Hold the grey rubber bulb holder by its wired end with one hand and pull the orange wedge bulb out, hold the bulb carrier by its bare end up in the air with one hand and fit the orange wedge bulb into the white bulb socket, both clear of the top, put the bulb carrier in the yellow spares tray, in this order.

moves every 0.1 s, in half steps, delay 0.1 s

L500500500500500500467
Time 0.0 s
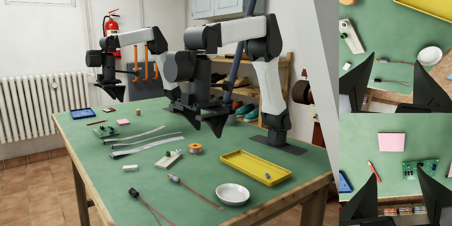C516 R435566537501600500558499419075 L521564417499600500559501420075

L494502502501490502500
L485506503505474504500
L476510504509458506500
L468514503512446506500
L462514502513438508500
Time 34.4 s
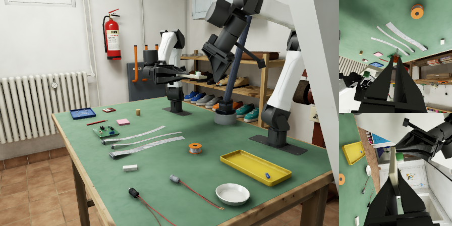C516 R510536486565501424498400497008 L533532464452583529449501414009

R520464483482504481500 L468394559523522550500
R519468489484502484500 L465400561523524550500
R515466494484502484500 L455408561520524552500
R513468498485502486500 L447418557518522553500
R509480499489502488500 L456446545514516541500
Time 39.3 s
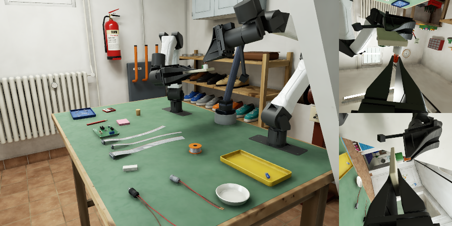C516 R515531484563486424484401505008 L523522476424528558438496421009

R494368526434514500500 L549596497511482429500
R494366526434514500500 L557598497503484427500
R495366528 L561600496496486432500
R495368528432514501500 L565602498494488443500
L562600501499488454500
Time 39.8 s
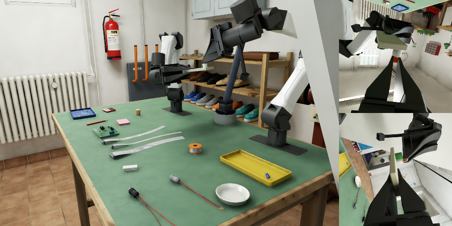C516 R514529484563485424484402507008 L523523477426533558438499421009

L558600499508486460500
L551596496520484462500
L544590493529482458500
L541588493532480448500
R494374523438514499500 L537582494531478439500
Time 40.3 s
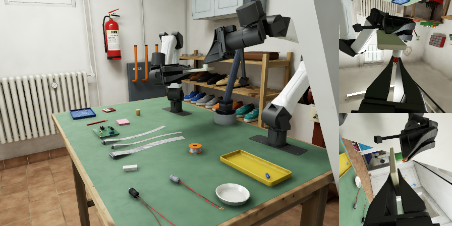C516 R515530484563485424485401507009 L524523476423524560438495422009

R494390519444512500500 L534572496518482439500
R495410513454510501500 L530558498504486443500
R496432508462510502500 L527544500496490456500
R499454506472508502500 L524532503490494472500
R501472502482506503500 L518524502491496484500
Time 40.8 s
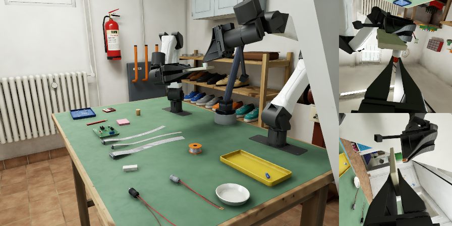C516 R515529484564485425485401507009 L524521477425528560438499422009

R502490499491504501500 L514510502493498493500
R502506499498502501500 L508496504493500500500
R500520497507502500500 L503482505493502507500
R500528497510500500500 L501476504494504512500
R502530496512500499500 L497476502494504512500
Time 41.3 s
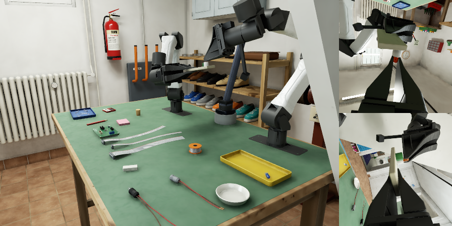C516 R516531485564486425485401506008 L525519478425529559437495422009

R502530496 L496476501495504513500
R500526497 L496478501495504511500
R498514497507500500500 L496490498497502507500
R496502498503502500500 L497500500498500501500
R496500498 L497504500500500500500
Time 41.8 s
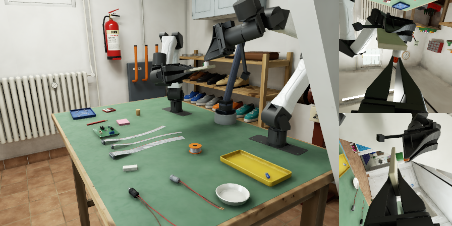C516 R516531484564485424485401507008 L525519478424529559437494422009

hold
hold
L499500498
L499498498500500500540
L499498498500500500540
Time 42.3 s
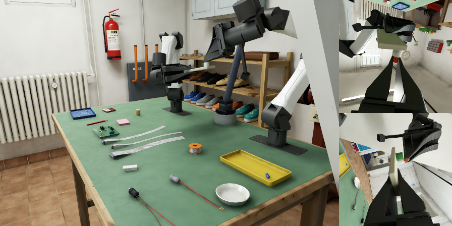C516 R515531484564486424485401506008 L525520477424529559437494422024

R499500498500500500500 L498498501500500500540
hold
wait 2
R499506496500500503500 L503504498497500500500
R503538483511502512500 L518530490489508491500
R509578464522504524500 L535560480477514482500
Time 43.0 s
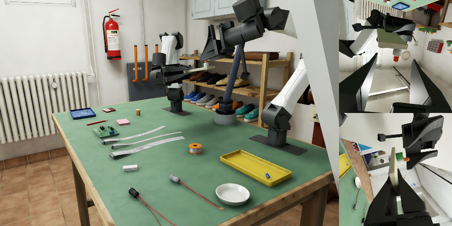C516 R515532484564487424485401505008 L525520478425529559437494422064

R518608446533504533500 L545588466466520473500
R523628432539506538500 L551608454459522466500
R525632431542506539500 L554616445455522461500
R524630437540506540500 L553618433450520460500
R525620441539506538500 L549618424447518459500
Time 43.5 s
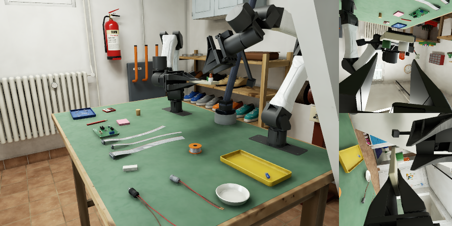C516 R519544476564506423501400493008 L528532471433548557432491427064

R524612444536506538500 L545616417445518460500
R521608446535506536500 L538614412442516463500
R517604451534506535500 L531604412443514467500
R516578457524504524500 L525582438458510476500
R517544466513500515500 L519558465476506483500
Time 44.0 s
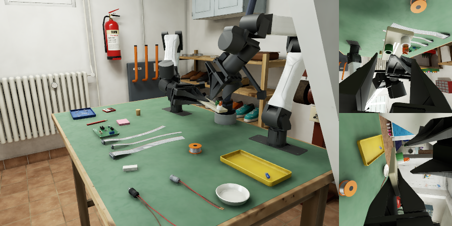C516 R525562463559534426522406474008 L535553457454577543423489437064

R514520478 L510532483
R508506487
hold
L499502496497500500500
hold
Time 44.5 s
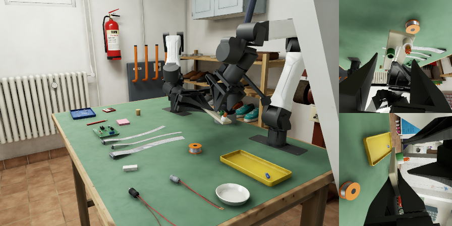C516 R527565460558539428526408471008 L537559455459583539422490439064

hold
L486512500500504500500
L476522504501508502500
L474530501500506500500
L476530497498502501500
L484524499498500501500
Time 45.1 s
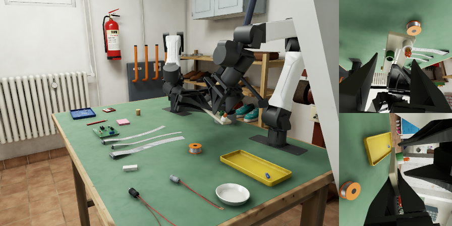C516 R527565460557539428526408471008 L535562455462583541420492441064

L494518502499498498500
hold
L500506500499498498500
hold
hold
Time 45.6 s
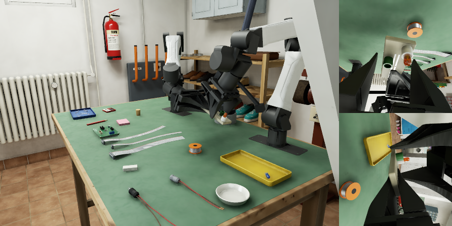C516 R527565460557539428526408471008 L534565456462583541419493441064

L498502497499498498460
L498502497499498498460
L498502497499498498460
R499504498498500501500 L499502496497498500490
L499502496498498501490
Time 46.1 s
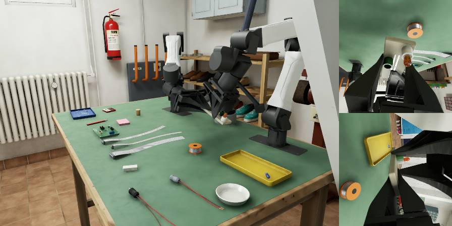C516 R527565460558539428526408471008 L534565456462583541420493441043

L499502496498498501490
hold
L499500498
hold
hold
hold
R500502497498500501528
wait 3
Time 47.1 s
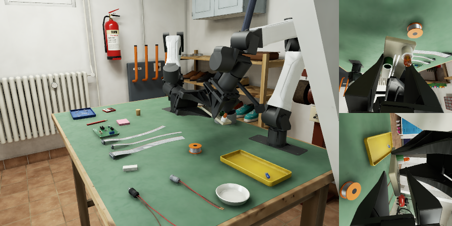C516 R527565460558539428526408471036 L534565456462583541419492441043

R493496517500498500500
R479486554502490499500
R464472581502488499500
R452458592502490499500
R453458587502492499500 L513508481494504495500
R460468572502496499500 L537520452484514487500
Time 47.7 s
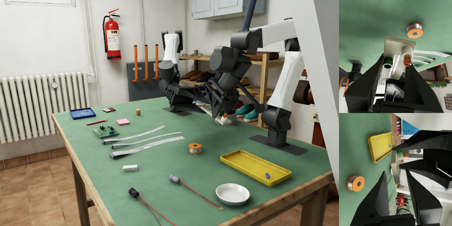C516 R521561468558539429527408472036 L534565456462583541420492441043

R471478552 L559536417475520478500
R485488530502500499500 L573550385466522473500
R495492513 L579556369462520470500
L579556362462520470500
L567558362463516475500
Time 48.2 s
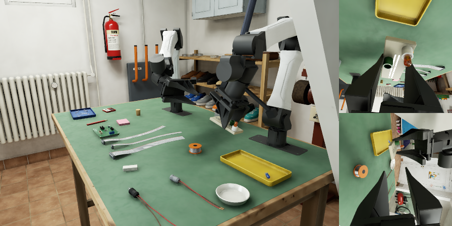C516 R516557475558539428526408472036 L543572440474591531417496444043

L545562366461512483500
L528564397470508489500
L521560446485504493500
L515546482498500494500
L510528500
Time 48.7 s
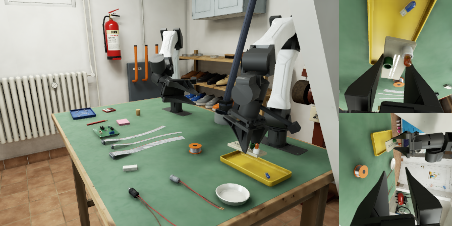C516 R516557475558539428526408471036 L552583423485597519415498447043

hold
hold
hold
L494514499498504504500
L490524500497506507500
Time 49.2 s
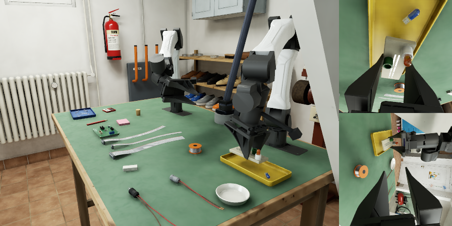C516 R516557475558539428526408471036 L553586424487597521416500446043

L493534500499506506500
L494534499
L492532496
L491528494
L493524497500502503500
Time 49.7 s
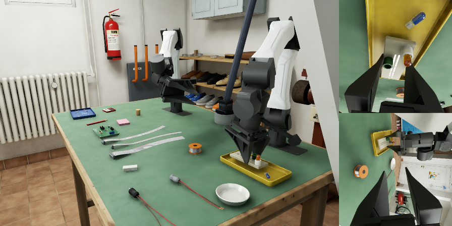C516 R516557475558539428526408471036 L554591425487597522415500448043

L497518500501502502500
L498512501
hold
hold
L498506501501502502512
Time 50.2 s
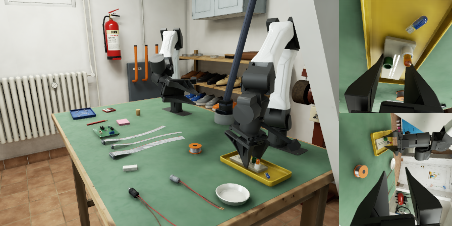C516 R516557475558539428526408471036 L554593425487597522415500448043

hold
hold
hold
L509496513507502495500
L521474527510500490500
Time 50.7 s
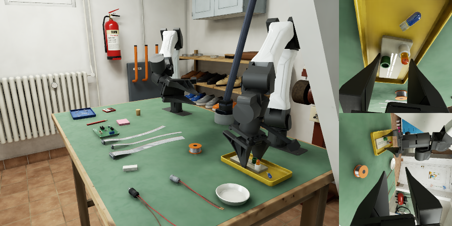C516 R516557475558539428526408471036 L553593424486597521414499448055

L525450532514500488500
L520426528510500490500
L520410525
L529402531512500489500
L524408524510500490500
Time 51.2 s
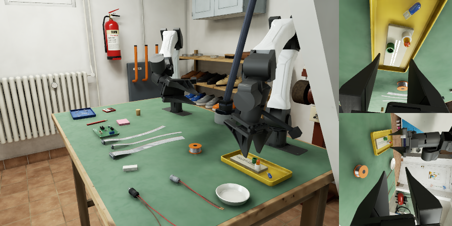C516 R516557475558539428526408471036 L554581426487596523414501449055

L511424505503500498500
L497446492498500501500
hold
L495484493497500502500
hold
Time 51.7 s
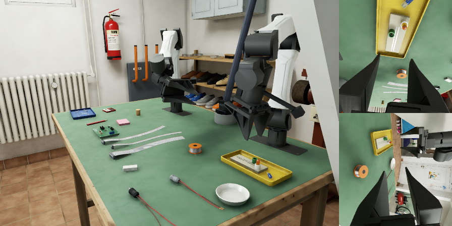C516 R516557475558539428526408471036 L554571425486597522415500448055

hold
hold
hold
hold
hold
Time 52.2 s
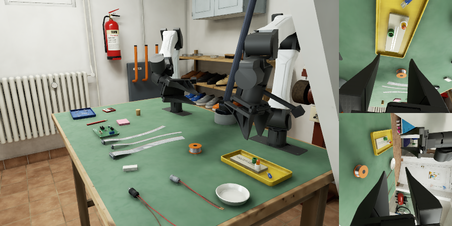C516 R516557475558539428526408471036 L554571425486597522415500448055

hold
hold
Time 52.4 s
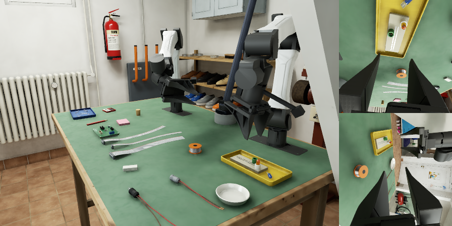C516 R516557475558539428526408471036 L554571425486597522415500448055

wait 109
L501500502
hold
hold
hold
hold
hold
hold
hold
hold
hold
hold
hold
hold
hold
hold
hold
hold
hold
hold
hold
hold
hold
hold
hold
hold
hold
hold
hold
hold
hold
hold
hold
hold
hold
hold
done
